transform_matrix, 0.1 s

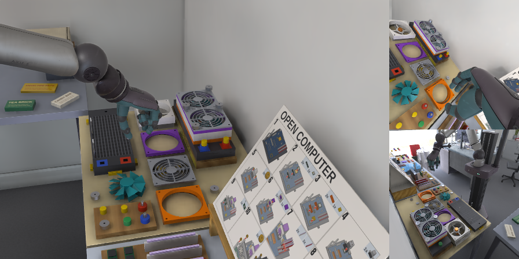R 511 -131 260, 0 0 -100, 97 23 0, 34, tips 15 23 124, 24 71 125, 6 71 125, -10 40 66, -21 39 60. Base. Camera 245 -1001 848, 36 76 -54, 91 -41 2
matrix: -0.234 0.972 -0.004 0.511 0.972 0.234 0.001 -0.131 0.002 -0.004 -1.000 0.260; gripper: 0.034; thumb: 0.015 0.023 0.124; index: 0.024 0.071 0.125; middle: 0.006 0.071 0.125; ring: -0.010 0.040 0.066; little: -0.021 0.039 0.060
base: 0.000 0.000 0.000

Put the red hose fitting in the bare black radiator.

matrix: -0.234 0.972 -0.004 0.511 0.972 0.234 0.001 -0.131 0.002 -0.004 -1.000 0.227; thumb: 0.014 0.022 0.124; ring: -0.010 0.040 0.067; little: -0.021 0.040 0.059
